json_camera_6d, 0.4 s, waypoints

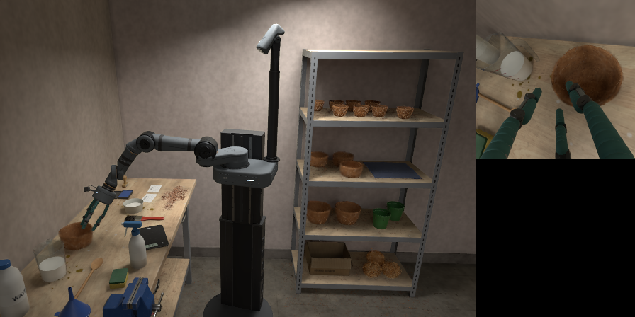R -744 331 1742, -45 88 -15, -79 -32 52, 56. Base. Camera 1006, 0 -94 -33
{"arm": {"position": [-0.744, 0.331, 1.742], "rotation": [-0.407, -0.352, -0.843, -0.794, -0.320, 0.517], "gripper": 0.056}, "base": [0.000, 0.000, 0.000]}

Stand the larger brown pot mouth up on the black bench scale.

{"arm": {"position": [-0.748, 0.364, 1.747], "rotation": [-0.362, -0.335, -0.870, -0.816, -0.337, 0.470], "gripper": 0.040}, "base": [0.000, 0.000, 0.000]}
